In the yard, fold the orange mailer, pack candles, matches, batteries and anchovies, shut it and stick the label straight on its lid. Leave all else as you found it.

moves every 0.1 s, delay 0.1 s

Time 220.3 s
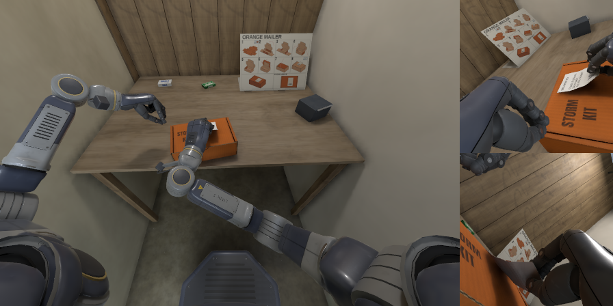C550 R482596358537552577486421559000t515539624i524550625m505549624r490543556l478541551e535623277 L442589366538592504436530429000t514460623i524452625m506450625r490459561l479460555e387579278 E500550

R502508495 L513501503500507499500
hold
hold
hold
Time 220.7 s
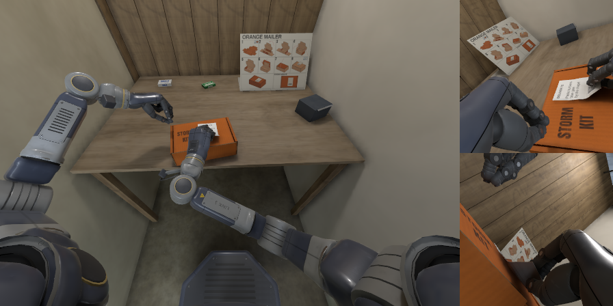C550 R482599356536550578487419558000t515539624i524550625m505549624r490543556l478541551e537624276 L445589367540592501431531434000t514460623i524452625m506450625r490459561l479460555e388579282 E500550

Rm500494496 L501499499
hold
R502500500 L502499499
L502499499
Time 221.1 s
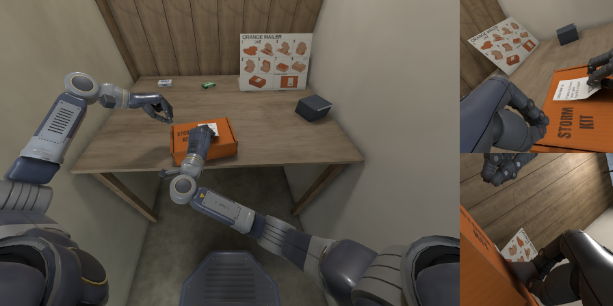C550 R482599356536550578487420558000t515539624i524550625m505549623r490543556l478541551e537624276 L446589367540592502431531434000t514460623i524452625m506450625r490459561l479460555e388579282 E500550

hold
hold
hold
R500499499500499500500
R500499499500498500500
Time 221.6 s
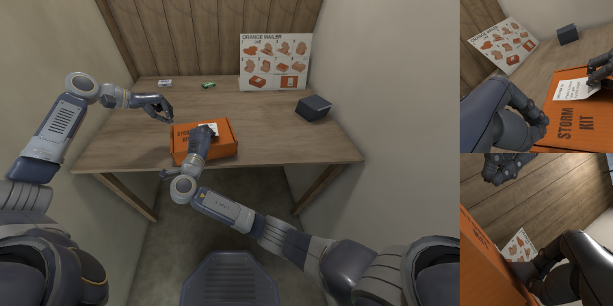C550 R482599356536550578486420558000t515539624i524550625m505549623r490543556l478541551e537624276 L446589367540592502431531434000t514459623i524452625m506450625r490459561l479460555e388579282 E500550

R501499498500497500500
R501499498500497500500
hold
hold
